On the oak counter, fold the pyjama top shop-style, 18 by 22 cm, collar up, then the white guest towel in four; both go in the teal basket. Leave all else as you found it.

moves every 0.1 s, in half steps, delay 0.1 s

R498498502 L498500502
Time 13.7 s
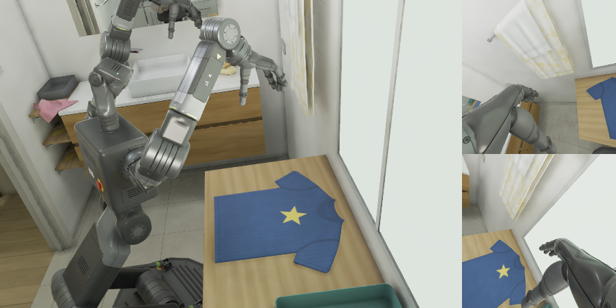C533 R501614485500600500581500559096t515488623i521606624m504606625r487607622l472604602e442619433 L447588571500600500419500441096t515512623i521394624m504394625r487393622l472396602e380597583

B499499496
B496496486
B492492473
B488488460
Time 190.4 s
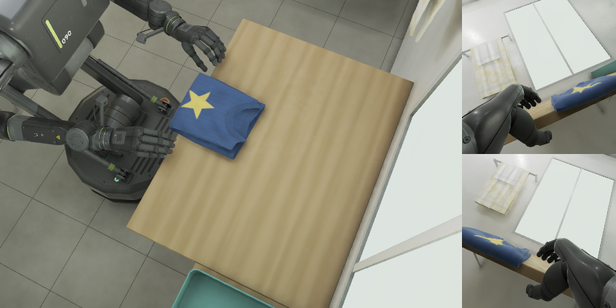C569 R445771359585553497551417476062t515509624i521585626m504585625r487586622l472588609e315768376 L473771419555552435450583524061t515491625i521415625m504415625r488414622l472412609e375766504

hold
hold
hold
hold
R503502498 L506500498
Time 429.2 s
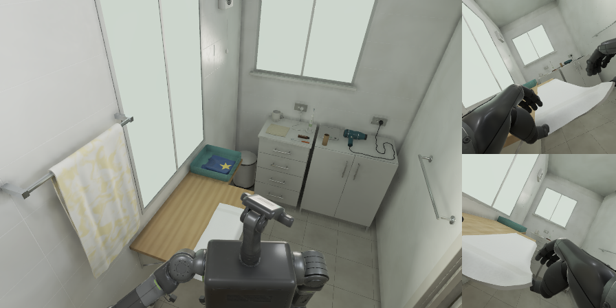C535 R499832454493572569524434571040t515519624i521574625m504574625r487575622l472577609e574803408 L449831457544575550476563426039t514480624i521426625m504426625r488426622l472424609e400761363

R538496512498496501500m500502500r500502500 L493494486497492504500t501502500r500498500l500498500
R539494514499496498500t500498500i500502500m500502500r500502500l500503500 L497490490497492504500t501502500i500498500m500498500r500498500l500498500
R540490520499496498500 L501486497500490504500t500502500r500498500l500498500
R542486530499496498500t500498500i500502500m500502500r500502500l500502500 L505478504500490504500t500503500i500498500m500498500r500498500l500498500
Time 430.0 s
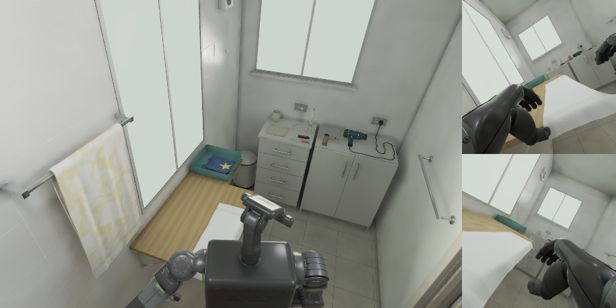C535 R516827465492573567517435574048t515515624i521578625m504579625r487579622l472581610e593800414 L447824456532578554483561423048t515485624i521422625m504421625r487421622l472419610e407759351

R558466560499496494500 L511454521501486506500
R559468558499494494500 L510458524501486506500
R559468553499496494500 L511464526501488506500
R559472546499496494500 L514470527501488506500
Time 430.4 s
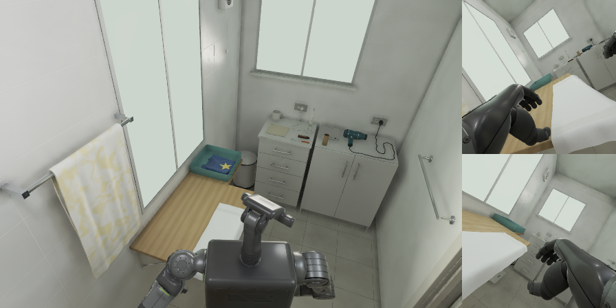C535 R528820477493574566511435575049t515515624i521579625m504579625r487579622l472582610e606794421 L449815460523578558488561422049t515485624i521421625m504421625r487421622l472418610e415763345

R561472541500496496500e561460518 L516474532503488505500
R566472538500496496500e564454515 L519476537503486505500
R571474533500498496500e564452508 L522478543503486505500
R574476530499498494500e565450500 L526480547503488505500
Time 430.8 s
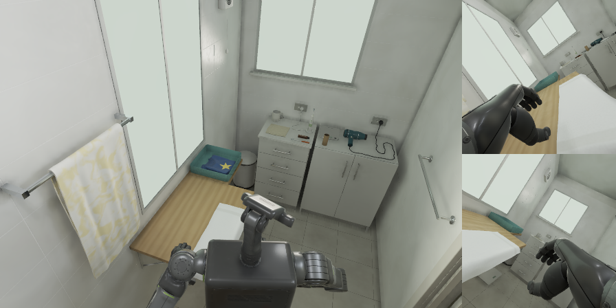C535 R541814485494575566507434575049t515515624i521579625m504579625r487579622l472582610e619785424 L452810467514578561493562422049t515485624i521421625m504421625r487421622l472418610e426772344

R576476526501496493500e567444495 L530480554505488504500
R580474524502496495500e568440488 L530482559505488504500
R583474523502498495500e567434482 L534484561505488504500
R584476520501498493500e563432479 L535488565505488504500
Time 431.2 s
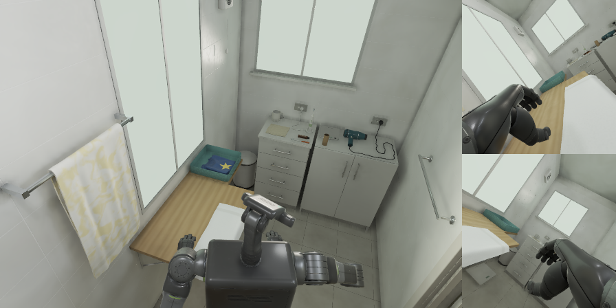C535 R558809490495575566502434575049t515515624i521579625m504579625r487579622l472582610e633774423 L458806478506577564497564423049t515485624i521421625m504421625r487421622l472418610e441786351

R585476517501498493500e559428474 L536490571505488504500
R582478515502498495500e554430470 L535492569505488504500
R552486509 L523492545504492503500
R521494505
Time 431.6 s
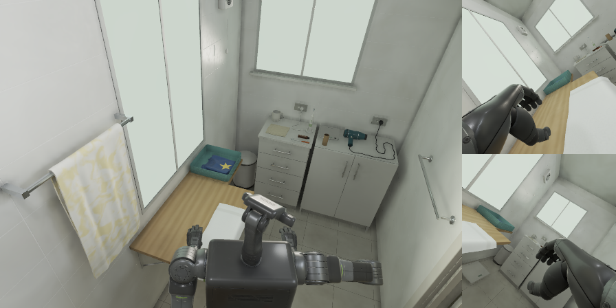C535 R575805493498574567498433574049t515515624i521579625m504579625r487579622l472582610e645759418 L465804492499575567502567426049t515485624i521421625m504421625r487421622l472418610e459797364

hold
hold
hold
L499500503
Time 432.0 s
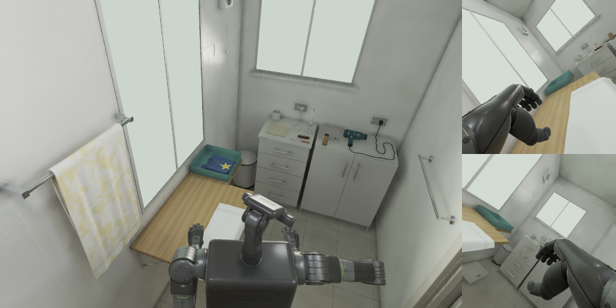C535 R576804493498574567498433574049t515515624i521579625m504579625r487579622l472582610e647757417 L465804492498574567502567426049t515485624i521421625m504421625r487421622l472418610e462798366

hold
R496500502 L499502503
L496502502
hold
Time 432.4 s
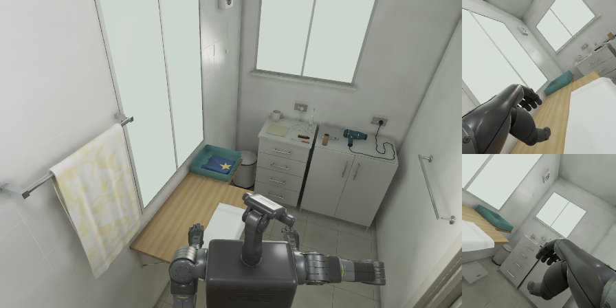C535 R576804493498574567499433574049t515515624i521579625m504579625r487579622l472582610e647757417 L466804492498574567502567426049t515485624i521421625m504421625r487421622l472418610e462798366

hold
hold
hold
B501497504
B502492512
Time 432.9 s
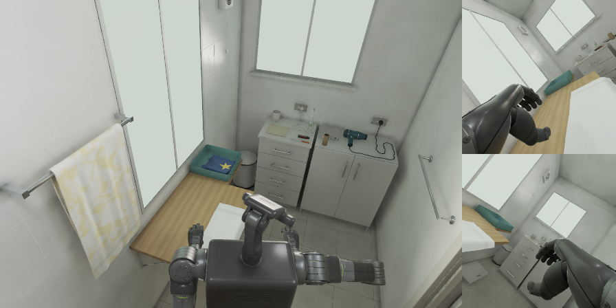C535 R576804493498574567498433574049t515515624i521579625m504579625r487579622l472582610e647757417 L465804492498574567502567426049t515485624i521421625m504421625r487421622l472418610e462798366

B504485521
B506479529
B508474536
B510469544
